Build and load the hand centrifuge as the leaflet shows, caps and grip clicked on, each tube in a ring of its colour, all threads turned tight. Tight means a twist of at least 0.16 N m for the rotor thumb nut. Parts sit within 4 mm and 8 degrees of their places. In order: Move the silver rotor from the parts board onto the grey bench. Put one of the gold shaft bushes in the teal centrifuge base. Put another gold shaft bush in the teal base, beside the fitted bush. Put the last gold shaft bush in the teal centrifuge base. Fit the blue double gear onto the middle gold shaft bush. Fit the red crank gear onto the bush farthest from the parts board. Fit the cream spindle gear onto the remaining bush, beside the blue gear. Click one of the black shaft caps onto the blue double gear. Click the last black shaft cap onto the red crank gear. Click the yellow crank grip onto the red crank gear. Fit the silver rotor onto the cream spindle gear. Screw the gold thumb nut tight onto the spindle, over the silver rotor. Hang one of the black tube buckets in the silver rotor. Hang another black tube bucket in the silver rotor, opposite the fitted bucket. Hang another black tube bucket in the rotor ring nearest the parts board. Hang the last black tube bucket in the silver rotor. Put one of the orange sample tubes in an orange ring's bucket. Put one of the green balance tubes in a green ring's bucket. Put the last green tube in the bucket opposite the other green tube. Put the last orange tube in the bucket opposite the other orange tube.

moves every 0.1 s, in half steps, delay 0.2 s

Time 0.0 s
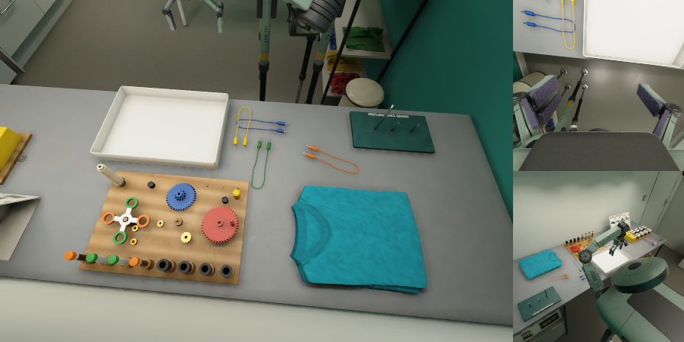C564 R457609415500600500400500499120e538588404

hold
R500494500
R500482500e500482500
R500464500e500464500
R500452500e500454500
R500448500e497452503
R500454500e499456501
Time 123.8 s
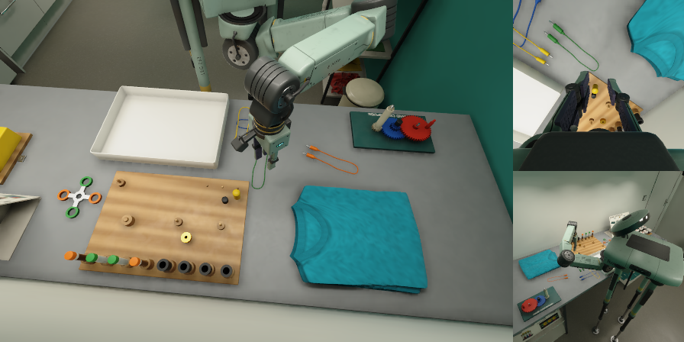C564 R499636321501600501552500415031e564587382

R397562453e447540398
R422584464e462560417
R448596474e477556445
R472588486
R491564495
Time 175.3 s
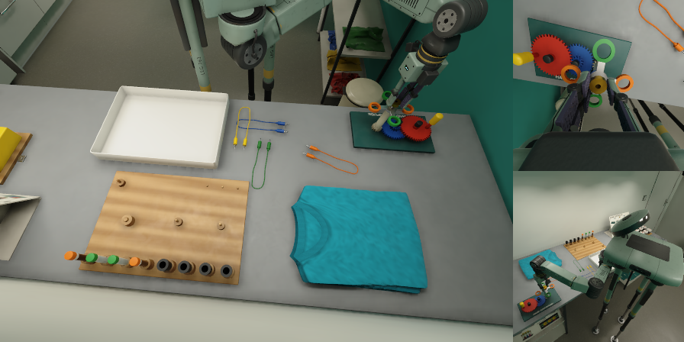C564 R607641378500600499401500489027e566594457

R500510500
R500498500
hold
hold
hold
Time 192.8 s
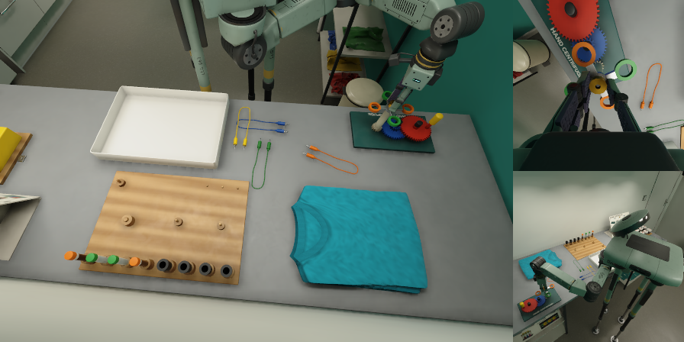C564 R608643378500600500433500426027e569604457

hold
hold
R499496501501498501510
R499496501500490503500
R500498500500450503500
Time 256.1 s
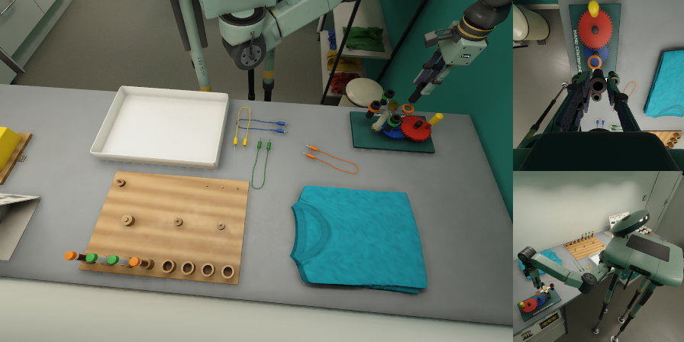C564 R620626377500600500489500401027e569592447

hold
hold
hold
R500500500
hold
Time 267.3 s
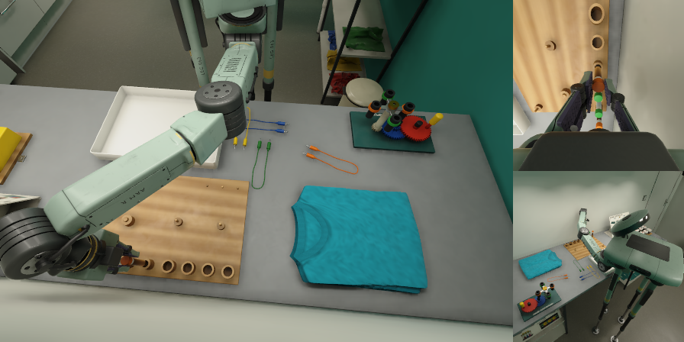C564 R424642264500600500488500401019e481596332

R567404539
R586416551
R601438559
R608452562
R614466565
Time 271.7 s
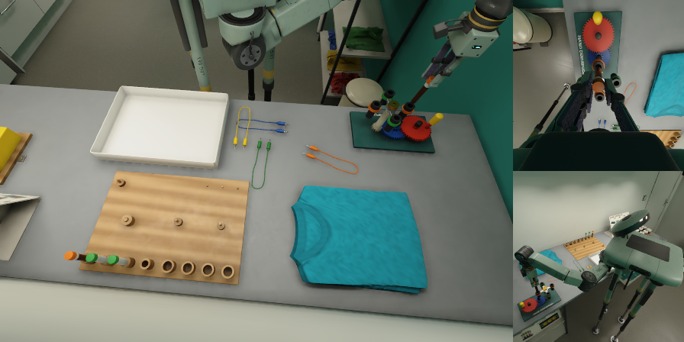C564 R620618377500600501488501401019e569589444

R501508501496500502500
R503510503496500502500
R501510501
R501512499
R501512499
R500512500
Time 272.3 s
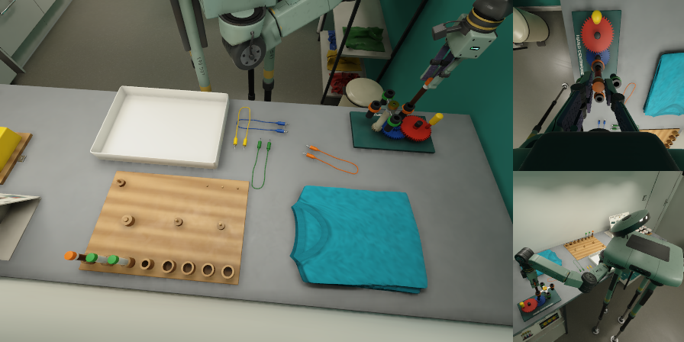C564 R621620377499600498488498401019e569591445

R499510501
R500512500
R500512500
R500512500
R500510500
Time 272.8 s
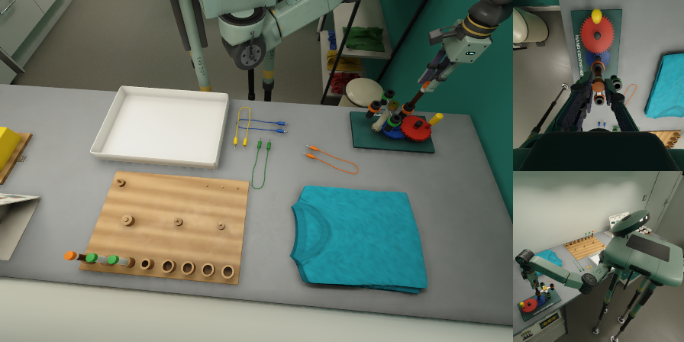C564 R621624377499600498488498401019e570593446

R500510500
R500512500
R500512500
R500512500
R500510500
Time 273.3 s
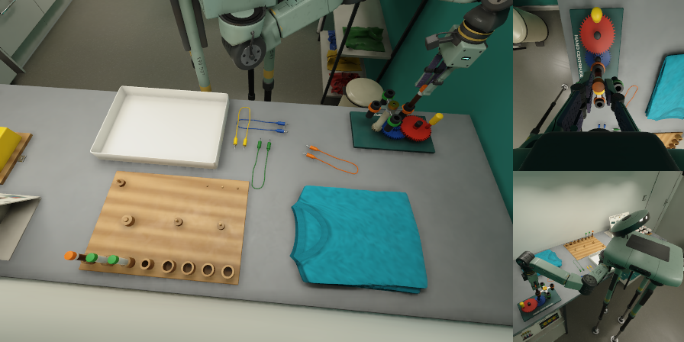C564 R621627377499600498488498401019e570594447

R500510500
R500512500
R500512500
R500512500
R500510500
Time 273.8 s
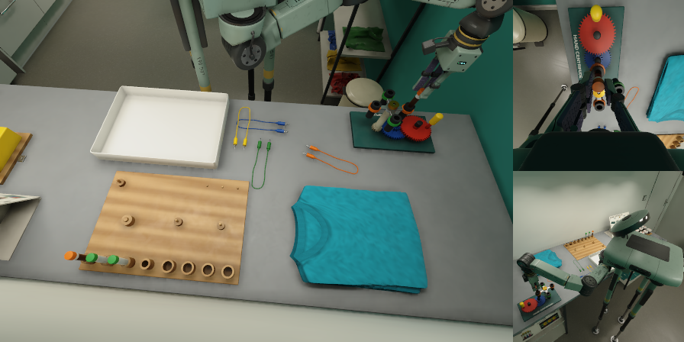C564 R621630377499600498488498401019e570596448

R500510500
R500512500
R500512500
R500512500
R500512500
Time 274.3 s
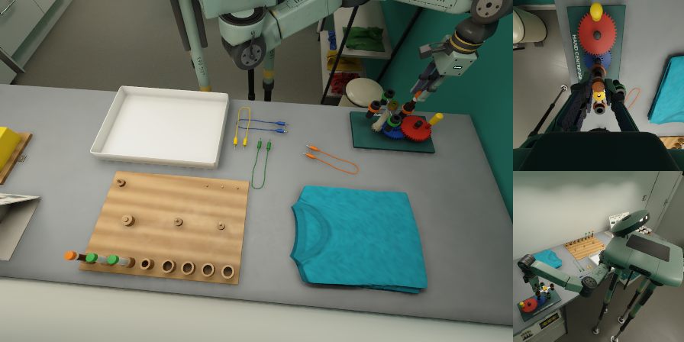C564 R621633377499600498488498401019e570597449

R500512500
R500510500
hold
hold
hold
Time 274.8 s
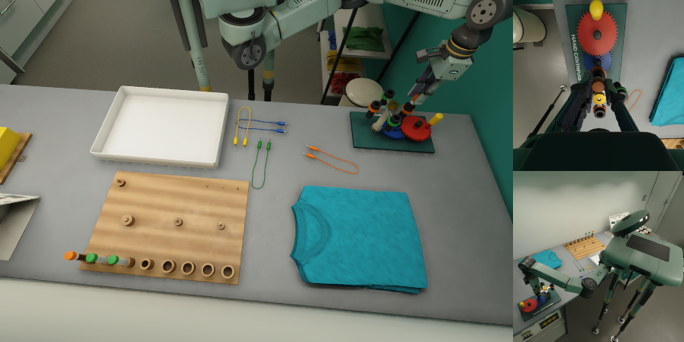C564 R621636377499600498488498401019e571599449

R500500500500500500511
hold
hold
hold
R500492500
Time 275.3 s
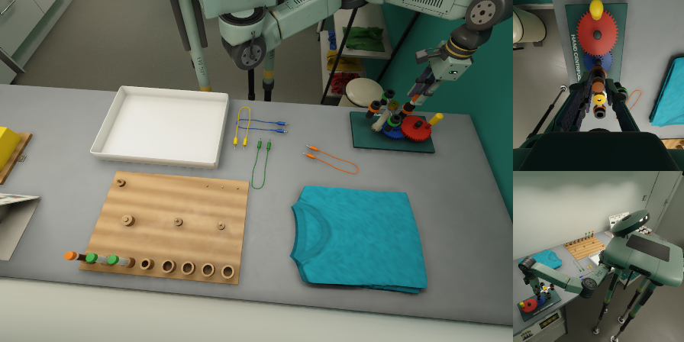C564 R621636377499600498488498401031e571599449

R500470500
R499454499
R499454499
R500466500
hold
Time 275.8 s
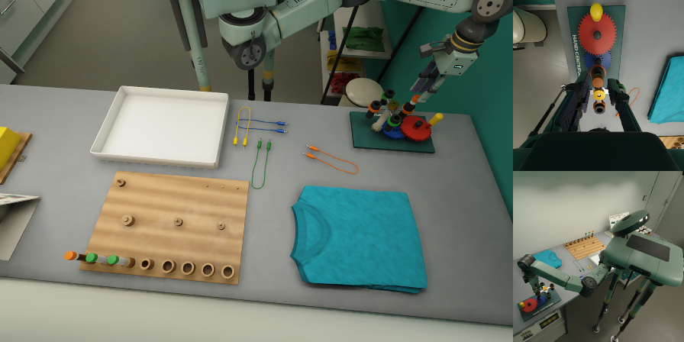C564 R621628377499600498488498401030e570595447

hold
hold
R500500500
hold
B500495495
B500486487
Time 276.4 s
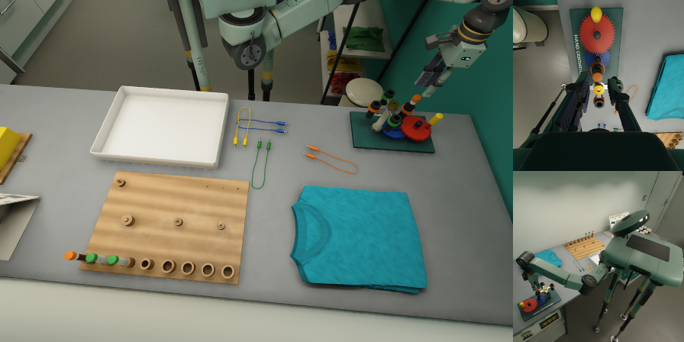C564 R621626377499600498488498401030e570594447

B500477479
B501471473
B501469471
B500472474
B500480482
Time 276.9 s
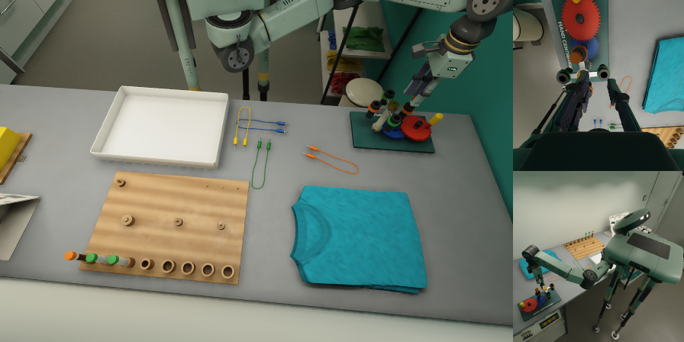C564 R604626364499600498481498402030e556594435

B500491491
hold
hold
hold
hold
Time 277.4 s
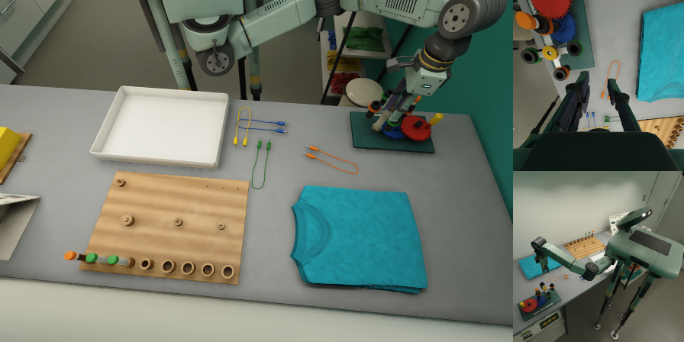C564 R593626356499600499477498403030e550594431

hold
hold
R475500489
R446500473
R416500456500498500500
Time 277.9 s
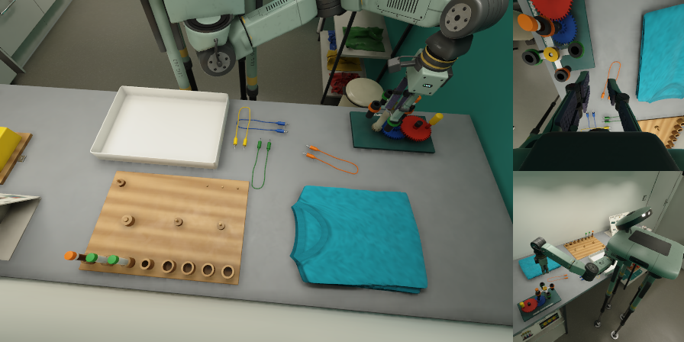C564 R591626355499600498477498403030e550594431

R394500447
R381498441500498500500
R379498440500498500500
R378500438501498501500
R376500437501496501500e496472451
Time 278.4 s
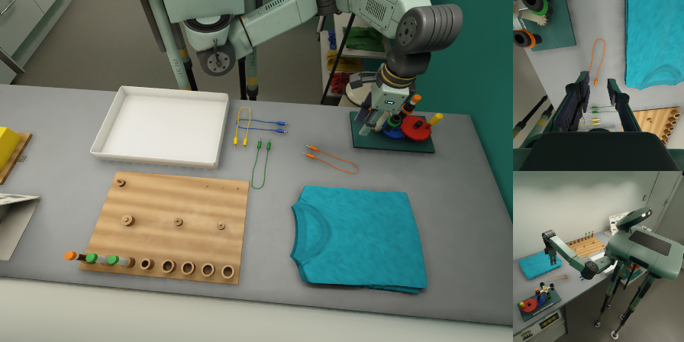C564 R560626339500600499479499402030e550591427

R378500438e501486442
R379500440499496501500e508504429
R378500438
R381500438500498503500
R376498437500496500500
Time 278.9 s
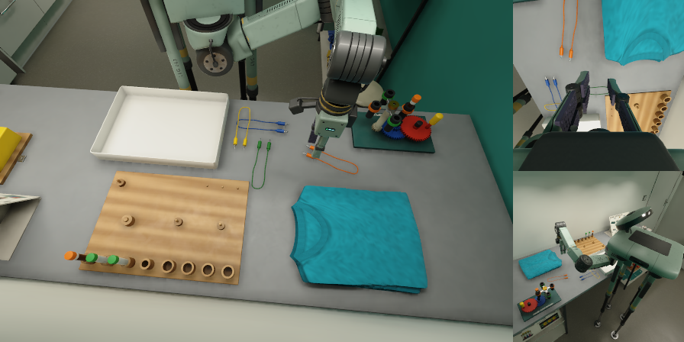C564 R531626325500600499482499402030e550587411

R378500438500496500500e479488403
R379500440499496501500e479502395
R378500438e469498394
R376500437499496501500e462506387
R379500440500496500500e452510389
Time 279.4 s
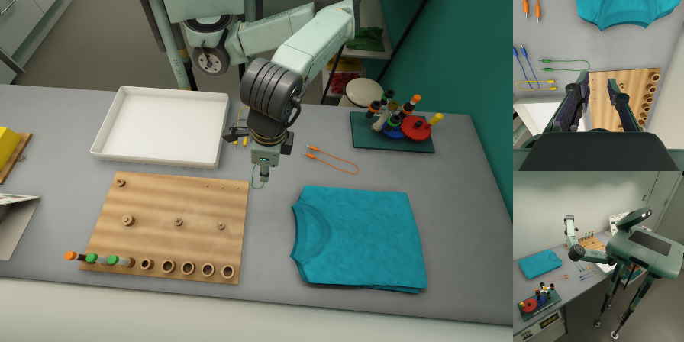C564 R497626308500600500485500401030e543584384

R378500438500496500500
R381500438
R382498440499498501500e424498408
R378500438499496501500e418518402
R376502437e407516408
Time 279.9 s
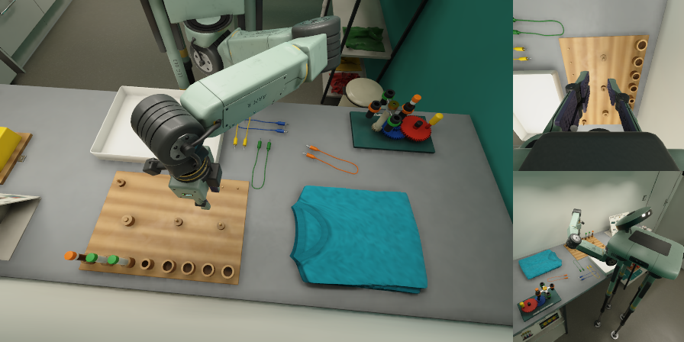C564 R465626292500600501488501401030e526583356

R381502438499498501500e398506425
R382500440497498500500e391502436
R378502438497496500500
R381510438
R388524439
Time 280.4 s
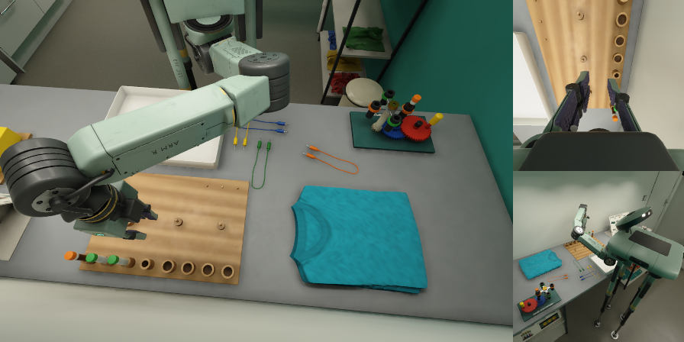C564 R428627274500600501491501400030e496586335

R408546450
R436564464497498500500
R468566479
R490560491
R501536496
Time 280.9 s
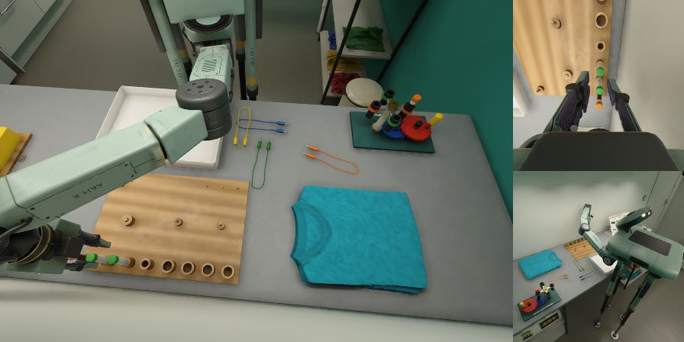C564 R410639265501600501493501400030e473594326

hold
hold
hold
hold
hold
hold
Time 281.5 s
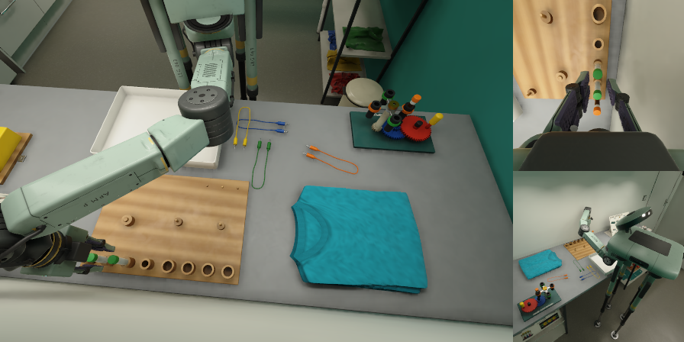C564 R410643265500600500492500400030e475596326

R503516500
R503534500
R503546500
R500548500
R501540501
R501526501501502501500
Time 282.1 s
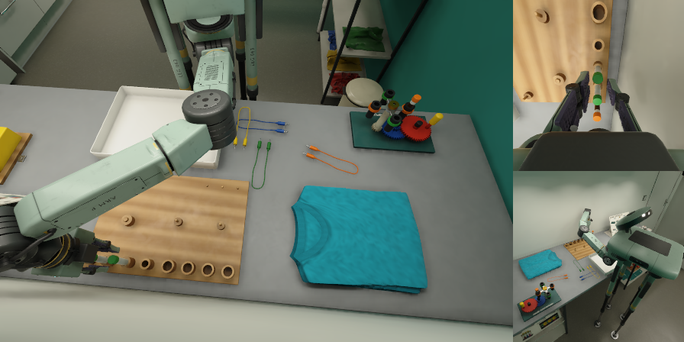C564 R410651265500600500493500400030e477600325

R500512500
hold
hold
R500500500500500500485
hold
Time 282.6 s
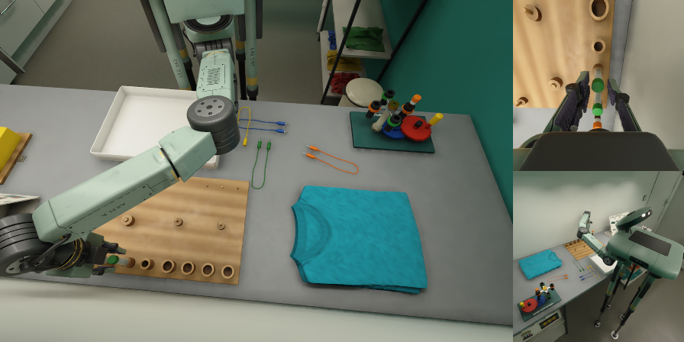C564 R410655265500600500492500400030e478602324

hold
hold
hold
hold
R500488500
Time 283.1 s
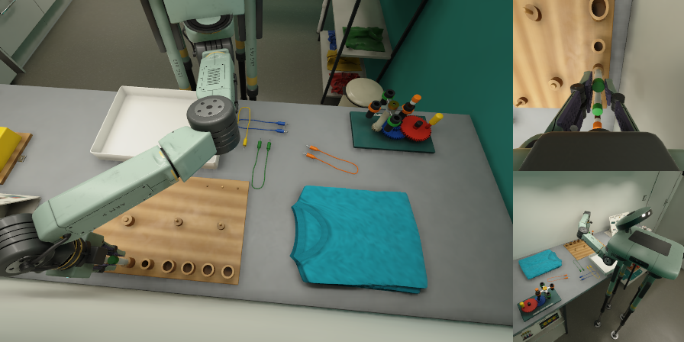C564 R410655265500600500492500400019e478602324

R500470500
R500456500
R500454500
R500464500
hold
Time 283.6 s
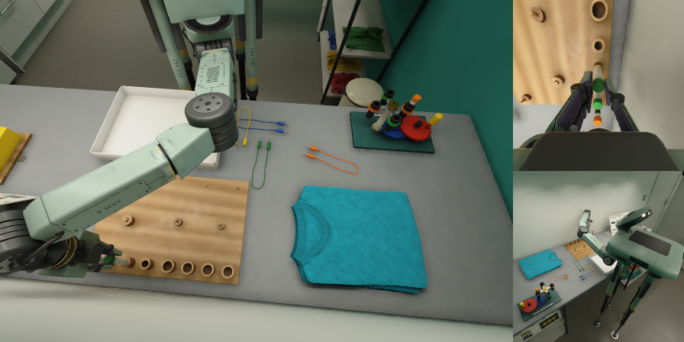C564 R410649265500600500492500400019e476598325

R500496500
hold
hold
R503472503
R509440505
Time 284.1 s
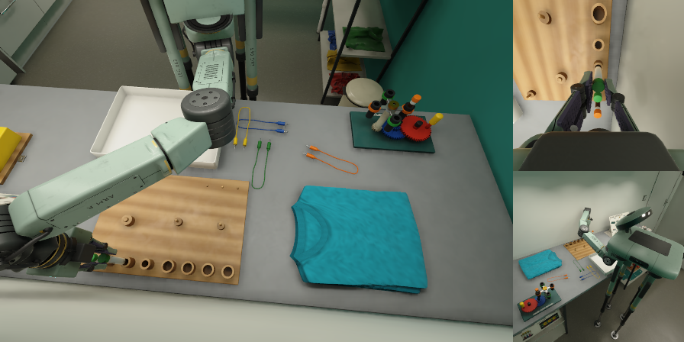C564 R410645265500600500492500400019e476597325

R526408513
R548396524
R574404537
R594418548
R608438554
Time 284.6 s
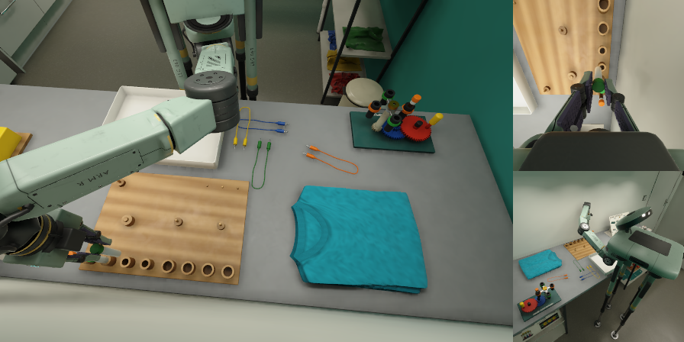C564 R423621271499600500492500400019e483586331

R616452559
R618468560
R624476563
R624484563
R626490563501500499500
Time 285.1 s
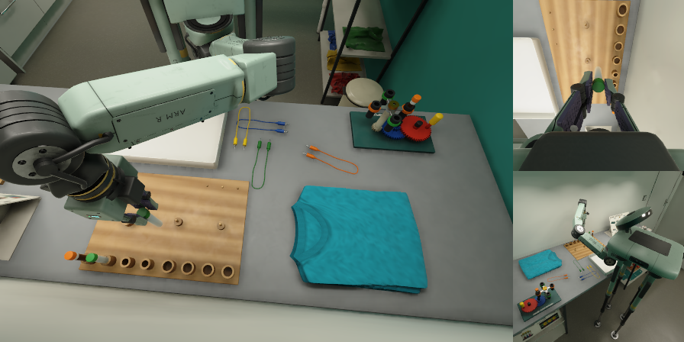C564 R450611285499600499492499400019e511580346

R624496563
R624500563
R622502562
R625502562
R624502563
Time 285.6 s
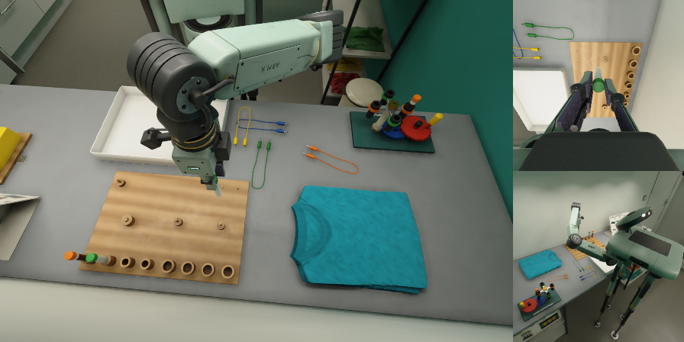C564 R486609304500600499492499400019e535583368

R628502564e552518598
R625502564e537496609
R624500563e527494608
R624500563e515492605
R622500562e510500593
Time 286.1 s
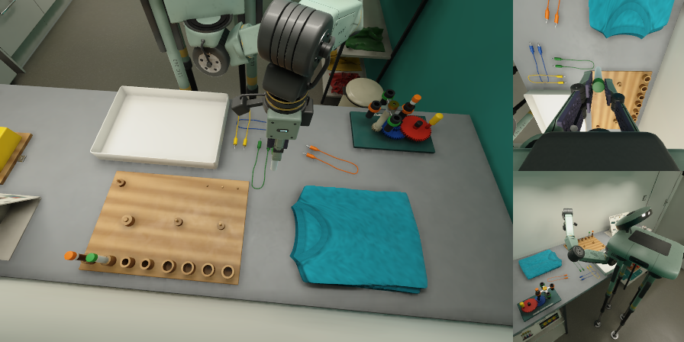C564 R520610321500600500492500400019e548586396

R624500563e509506583
R625500564e504506576
R624502563e498502568
R624502563e496502558
R622500562e495502547
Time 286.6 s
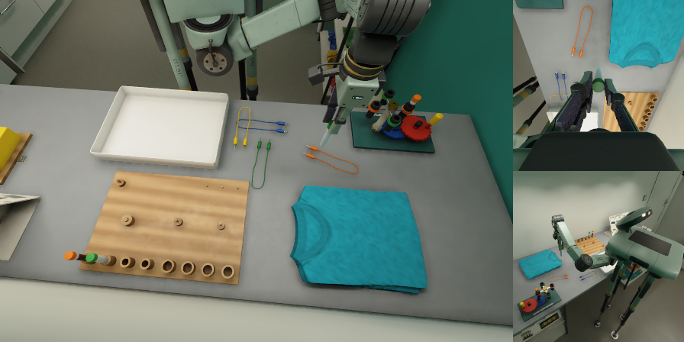C564 R550610336499600500492500400019e549587418

R623500560e496504534
R621500560e494498524
R625502562e497498516
R626500563
R619504559
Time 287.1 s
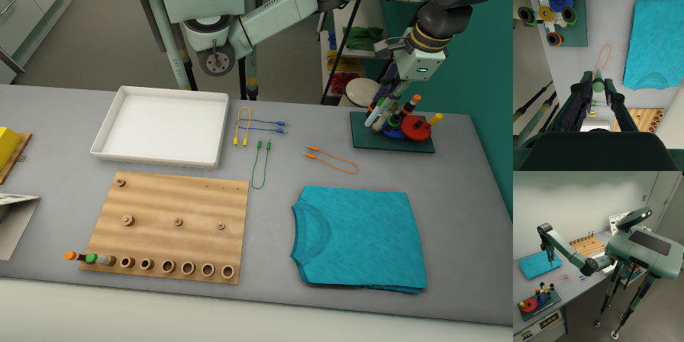C564 R586609354499600500492500400019e548587427

R603514550
R577526537
R546538520
R519546506
R504532498
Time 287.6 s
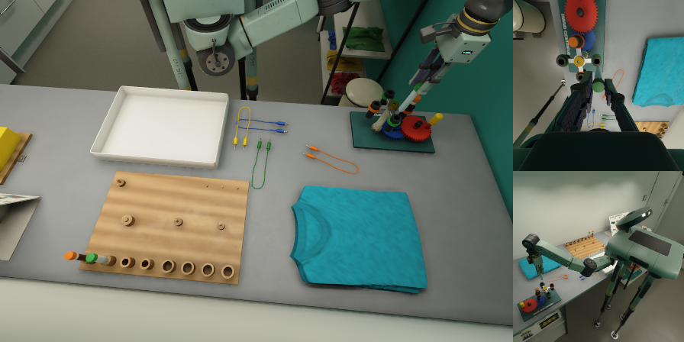C564 R606614365499600500492500400019e550590425

hold
hold
R499500499
hold
hold
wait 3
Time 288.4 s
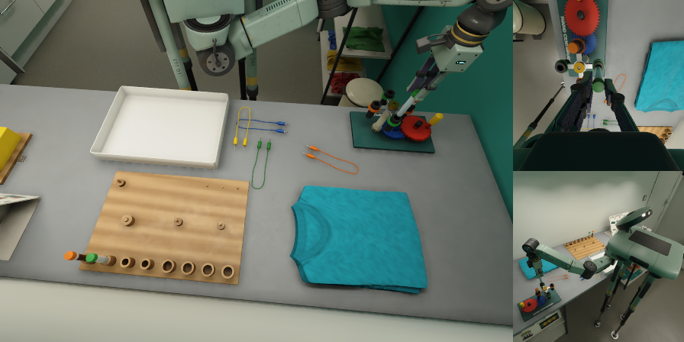C564 R607618365500600500492500400019e551592427

R500502500
R501506499
R503510500499500501500
R503512500
R500512500
R500512500e496498507
R500512500e496496507
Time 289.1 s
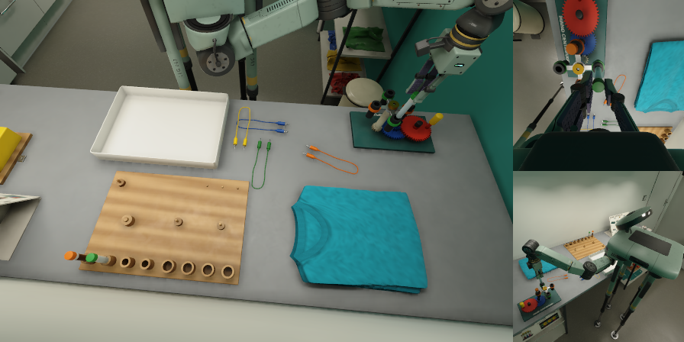C564 R607621365499600499492499400019e551594427

R500510500e497498506
R500512500e497498506
R500512500
R500510500
R500510500
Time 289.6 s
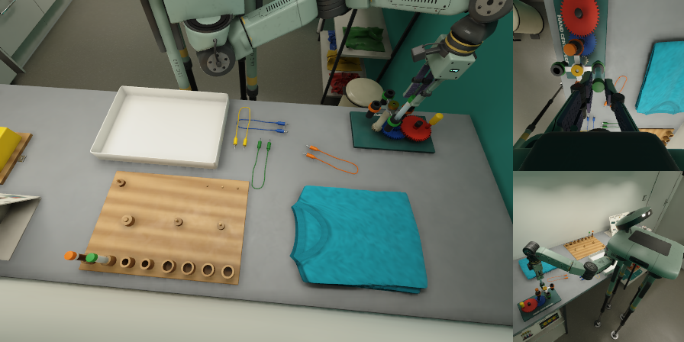C564 R607624365499600499492499400019e550593428

R500512500
R500512500
R499512501
R499512501
R500512500
